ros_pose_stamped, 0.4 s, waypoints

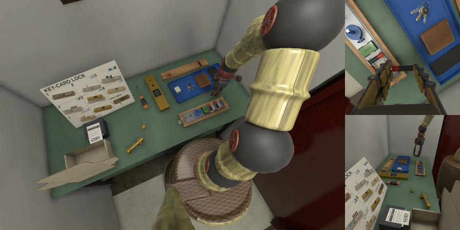R 483 -174 140, 13 -5 -99, 95 -28 14, 49. Base. Camera 28 170 938, 38 -6 -92, -17 -99 -1
pose: {position: {x: 0.4826, y: -0.1743, z: 0.1404}, orientation: {x: 0.800, y: 0.596, z: 0.040, w: 0.058}}
gripper: {position: 0.0485}
base: {forward: 0.0000, left: 0.0000, turn_left: 0.000}

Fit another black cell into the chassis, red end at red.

pose: {position: {x: 0.4304, y: -0.1683, z: 0.1237}, orientation: {x: 0.687, y: 0.726, z: 0.004, w: 0.011}}
gripper: {position: 0.0451}
